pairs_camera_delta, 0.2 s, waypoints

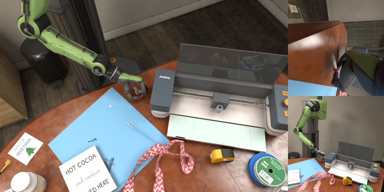R -16 15 973, 34 93 16, 91 -37 18, 0, tips 18 35 106, 19 56 108, 6 43 71, -10 40 63. Camera 1634, -3 -49 -87

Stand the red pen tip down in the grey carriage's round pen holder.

position x=-25 y=+23 z=-18 rotation rx=-1.1 ry=-1.0 rz=-1.1 thumb thumb_x=+0 thumb_y=+3 thumb_z=-1 index index_x=+1 index_y=-4 index_z=-2 middle middle_x=+0 middle_y=+0 middle_z=-2 ring ring_x=+0 ring_y=+0 ring_z=-2
